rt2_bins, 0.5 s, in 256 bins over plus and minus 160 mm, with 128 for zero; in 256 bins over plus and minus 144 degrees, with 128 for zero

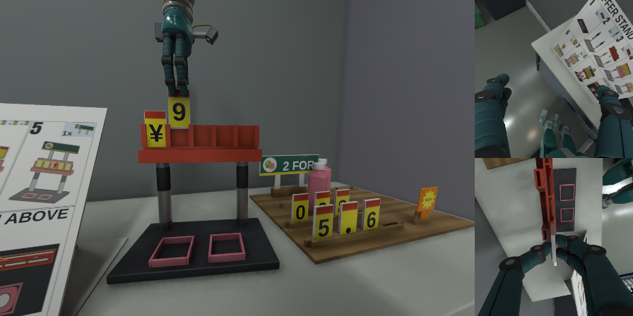R 510 -234 335, -4 4 -100, -77 64 5, 0, tips 0 -9 145, 12 8 146, -12 8 146. L 390 323 376, 50 1 -86, 30 -94 17, 126, tips 0 75 145, 12 -74 147, -12 -74 147. Base. Head -46 6. Camera 172 -66 226, 69 -71 -11, -72 -70 0

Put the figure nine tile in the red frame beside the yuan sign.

0 128 128 119 128 128 128 255 128 128 128 128 128 128 128 128 128 128 128 128 128 128 128 0 128 128 128 128 128 128 128 128 128 128 128 128 128 128
